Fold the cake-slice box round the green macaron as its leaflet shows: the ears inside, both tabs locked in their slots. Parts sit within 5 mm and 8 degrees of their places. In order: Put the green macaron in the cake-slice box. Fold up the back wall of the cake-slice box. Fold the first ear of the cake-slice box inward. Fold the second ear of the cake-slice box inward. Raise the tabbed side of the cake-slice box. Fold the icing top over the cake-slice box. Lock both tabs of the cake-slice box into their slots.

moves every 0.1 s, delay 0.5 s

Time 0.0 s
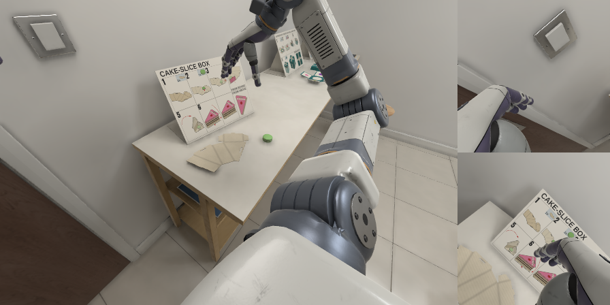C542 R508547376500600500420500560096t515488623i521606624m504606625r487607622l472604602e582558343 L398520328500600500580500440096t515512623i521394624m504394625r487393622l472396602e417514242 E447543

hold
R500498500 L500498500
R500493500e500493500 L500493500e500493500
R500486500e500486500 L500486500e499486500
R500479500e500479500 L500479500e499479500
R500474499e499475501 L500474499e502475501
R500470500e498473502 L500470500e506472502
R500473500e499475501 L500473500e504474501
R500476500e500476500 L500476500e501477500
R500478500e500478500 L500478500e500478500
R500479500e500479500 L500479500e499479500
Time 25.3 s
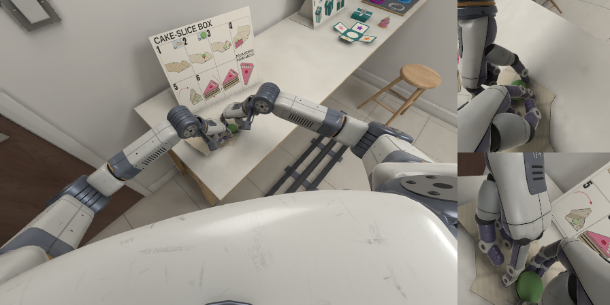C562 R503645352500600500411500545036t515520624i524571626m507571625r490543556l478541551e598598304 L488647335496600496428495431000t533422595i529390622m505460564r490463559l478463555e408610271 E486562

Rt500501500r500499504l501497503
R500499501t500502500r500498507l501498505
R500494501l500499503
R500487501r500500504l500500502 Li499506501
R501483503499499499500r500500502l500500502
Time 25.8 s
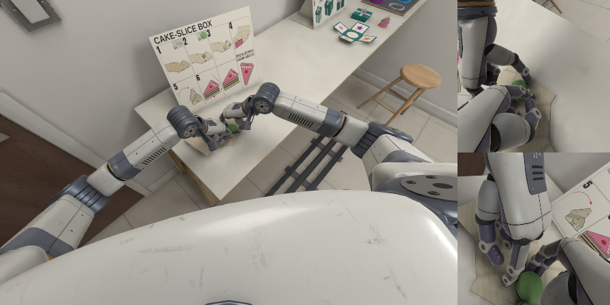C562 R503645352500600500411500545044t515515625i524574626m507575626r490543556l478541551e598598304 L488647335496600496428495431000t533422595i529390622m505460564r490463559l478463555e408610271 E486562

R503483506499498498500r500500502
R506489516499496498500r500500502l501500502 Li498507502
R509497526499496498500r500500502l501500502 Li498508503
R512502536499495499500
R514504539499495499500r500499501
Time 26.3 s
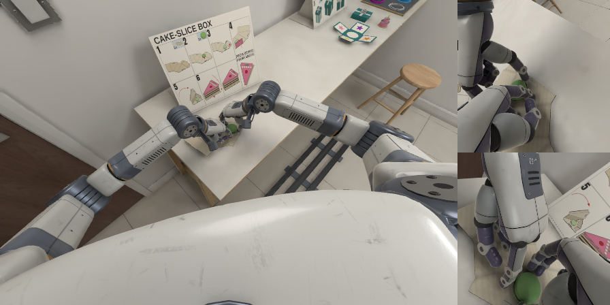C562 R503643352500600500411500545045t515517625i524577626m507576626r490541563l478539556e598597305 L488647335496600496428495431000t533422595i529390622m505460564r490463559l478463555e408610271 E486562

R516507539500494500500
R515510535500494500500 Li499507503
R514512529500495500500
R511511523500496500500
R507508513
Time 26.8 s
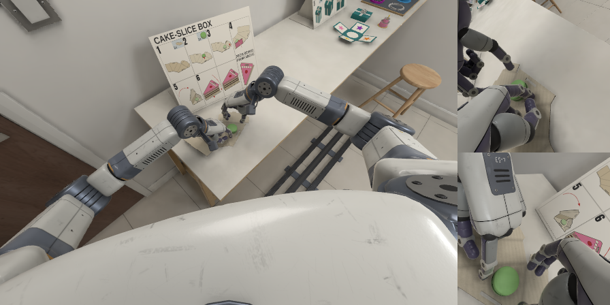C562 R507639361503600499408503540045t515517625i524577626m507576626r490541566l479539559e596593309 L488647335496600496428494431000t533422595i529390621m505460564r490463559l478463555e408610271 E486562

hold
hold
Li499506502
hold
hold
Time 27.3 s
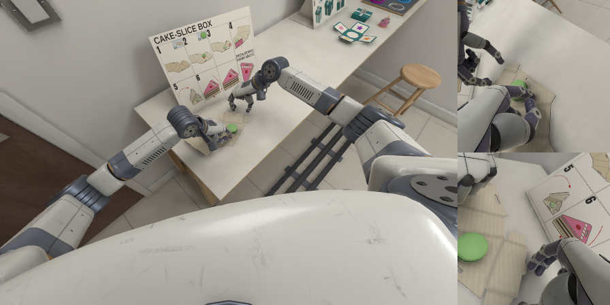C562 R514643376503600499405503531045t515517625i524577626m507576626r490540566l479539559e592592313 L488647335496600496428495431000t533422595i529390622m505460564r490463559l478463555e408610271 E486562

hold
R500502501
Li498506501
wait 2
Li499507502
hold
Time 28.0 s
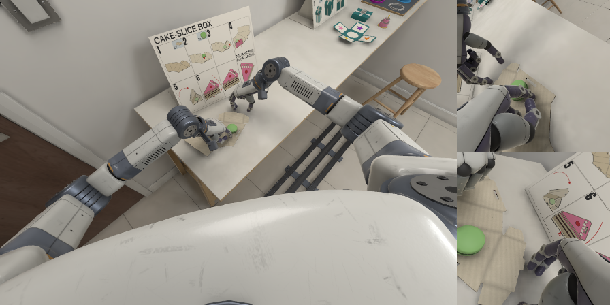C562 R514643377503600499405503530045t515517625i524577626m507576626r490540566l479539559e591592313 L488647335496600496428495431000t533422595i529390622m505460564r490463559l478463555e408610271 E486562

Rm497511501
Rm498514502
Rm498514501
Rm500514500 Li498507503
Rm500514499
Rm500514499
Rm500514498
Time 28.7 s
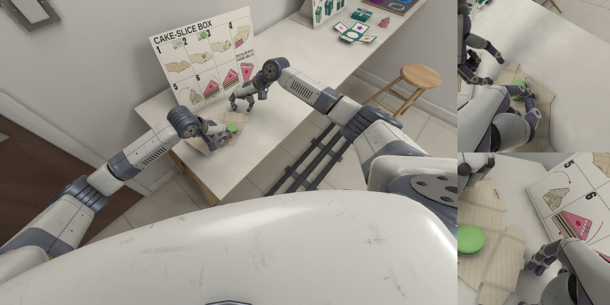C562 R514644377503600499405503531046t515517625i524577626m506578626r490540566l479539559e591592313 L488647335496600496428494431000t533422595i529390621m505460564r490463559l478463555e408610271 E486562

Rm500514497
Rm500514496
Rm500514495 Li499507503
Rm500514495
Rm500513494
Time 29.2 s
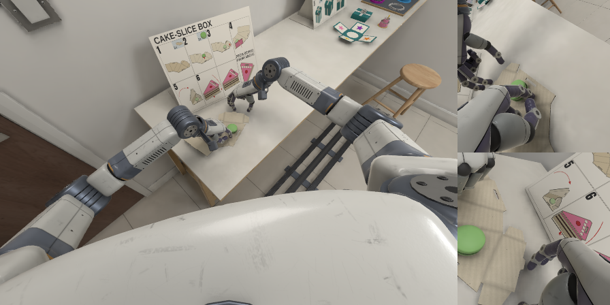C562 R514644377503600499405503530058t515517625i524577626m505603627r490540566l479539559e591592313 L488647335496600496428494431000t533422595i529390621m505460564r490463559l478463555e408610271 E486562

Rm500513493
Rm500513492 Li499506502
R501506501m500511492 Li499505502
R501511500m500509494
R501510498m500506495 Li499505501
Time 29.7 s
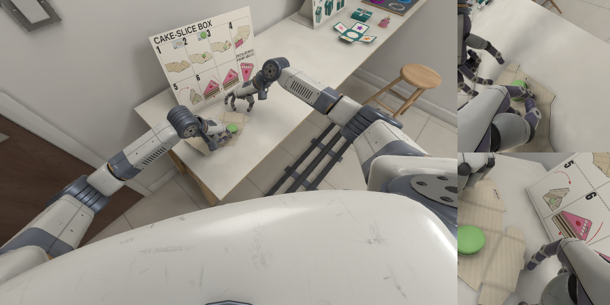C562 R514644377503600499405503530069t515517625i524577626m504625621r490540566l479539559e591592313 L488647335496600496428495431000t533422595i529390622m505460564r490463559l478463555e408610271 E486562

R500504496m500505497 Li499507502
R499496496m500504497 Li499506501
R498491495m500504497
R496488494500499500500m500504496
R493488491500497500500
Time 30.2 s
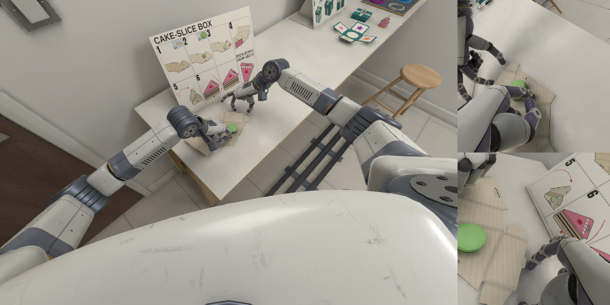C562 R515646377503600499405503531078t515517625i524577626m504644610r490540566l479539559e591593313 L488647335496600496428495431000t533422595i529390622m505460564r490463559l478463555e408610271 E486562

R490491488m500502498 Li499506502
R487495487499497500500
R482502487500495500500 Li498507503
R477507490500493500500
R473511492500492499500
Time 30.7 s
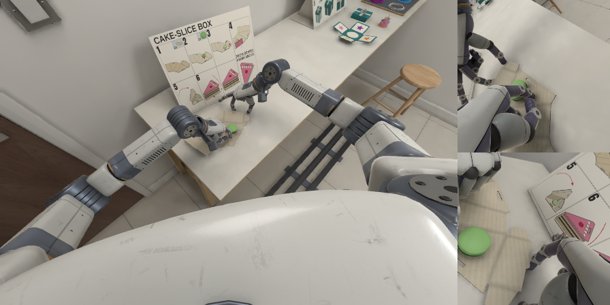C562 R514643375503600499405503530082t515517625i523576626m504651604r490540566l479539559e593593312 L488647335496600496428494431000t533422595i529390621m505460564r490463559l478463555e408610270 E486562

R473511496499492498500 Li499506502
R477510497499492498500
R483507498500492499500e485500508
R490504497500490499500
R494501496500487498500
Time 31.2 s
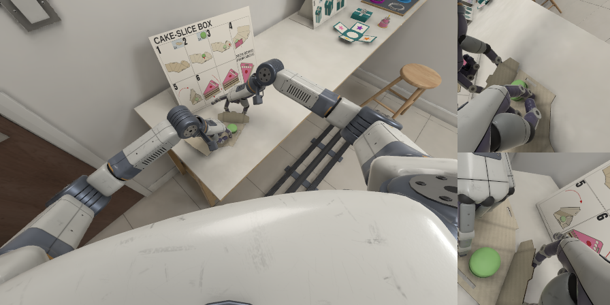C562 R507642369503600499403503523083t515517625i524576626m504653602r490540566l479539559e590594313 L488647335496600496428494431000t533422595i529390621m505460564r490463559l478463555e408610271 E486562

R498500494500484498500
R500499493500483498500
R502499493500483498500
R504500493500484497500
R507500495500487498500
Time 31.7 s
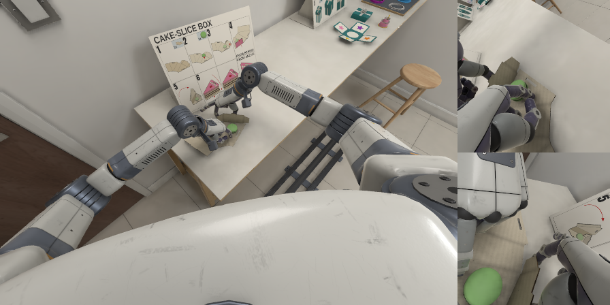C562 R497645367506600499401506509083t515517625i524577626m504653602r490540566l479539559e582594317 L488647335496600496428495431000t533422595i529390621m505460564r490463559l478463555e408610271 E486562

R510500496500490499500
R512499499500496500500
R513500500500502500500
R513500502499509500500
R512500503499513500500
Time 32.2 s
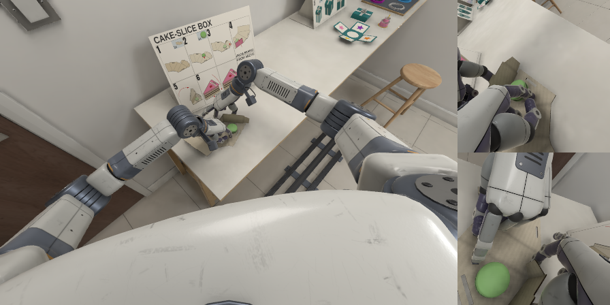C562 R497645363509600502402510482083t515517625i524577626m504653602r490540566l479539559e578593319 L488647335496600496428495431000t533422595i529390621m505460564r490463559l478463555e408610271 E486562

R508500504500511500500
R503501503500506500500
R494500500500497501500
R486499499500491502500
R482499501500496502500
